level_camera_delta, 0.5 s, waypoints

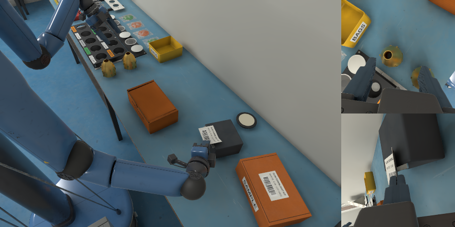R 128 689 422, 31 43 85, 11 87 -48, 0. L -274 578 950, 51 85 -9, -53 23 -82, 70. Base. Camera 1578, 0 77 64, 100 0 0

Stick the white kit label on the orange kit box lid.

R473444519486497499500 L500500500 B500500500
